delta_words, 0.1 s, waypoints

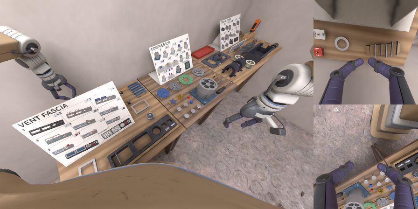R 322 394 179, 0 100 0, -100 0 -1, 50, tips 0 -34 146, 0 33 147. L -497 465 385, 1 100 -1, -69 0 -73, 8, tips 0 13 146, 0 -12 146. Base. Camera 647, 0 81 58, 100 0 0

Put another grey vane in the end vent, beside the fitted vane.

R right 0 cw 1 close 1t500500500i500500500 L left 52 down 122 near 17 ccw 1 close 1t500499500i500500500 B500500500
